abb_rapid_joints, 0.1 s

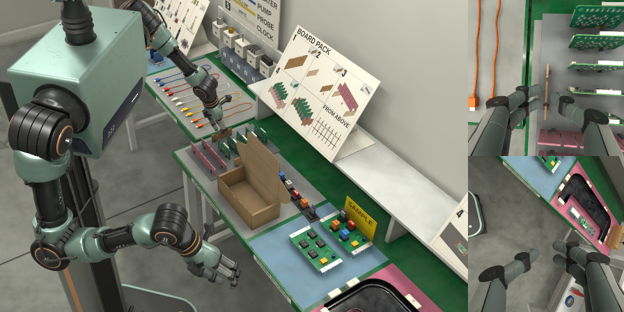R joints -10 6 131 13 -92 9, 440 -215 291, 47 15 -87, 89 -8 46, 20, tips 0 -19 145, 12 18 146, -12 18 146. L joints -48 56 86 35 -33 152, 181 604 60, 14 24 -96, 73 -68 -6, 12, tips 0 15 145, 12 -14 146, -12 -14 146. Torso joints 909. Base. Camera 656 -916 1341, -20 72 -67, 96 26 0
T_ROB_R: MoveAbsJ [-9.9,5.6,131.1,12.9,-92.3,8.6], vmax, fine, tool0;
T_ROB_R: g_MoveTo 19.7;
T_ROB_R: Set_thumb [0.0,-19.2,145.2];
T_ROB_R: Set_index [11.5,17.6,146.4];
T_ROB_R: Set_middle [-11.5,17.6,146.4];
T_ROB_L: MoveAbsJ [-47.8,56.2,86.2,35.1,-33.2,151.9], vmax, fine, tool0;
T_ROB_L: g_MoveTo 11.7;
T_ROB_L: Set_thumb [0.0,15.0,145.5];
T_ROB_L: Set_index [11.5,-13.8,146.5];
T_ROB_L: Set_middle [-11.5,-13.8,146.5];
Set_torso [909.0];
Set_base [0.0,0.0,0.0];

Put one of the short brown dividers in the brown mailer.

T_ROB_R: g_MoveTo 20.4;
T_ROB_R: Set_thumb [0.0,-19.5,145.1];
T_ROB_R: Set_index [11.5,18.1,146.4];
T_ROB_R: Set_middle [-11.5,18.1,146.4];
T_ROB_L: MoveAbsJ [-43.9,52.1,82.6,35.4,-34.0,146.6], vmax, fine, tool0;
T_ROB_L: g_MoveTo 12.1;
T_ROB_L: Set_index [11.5,-13.8,146.8];
T_ROB_L: Set_middle [-11.5,-13.8,146.8];
Set_base [-0.1,-0.2,0.0];
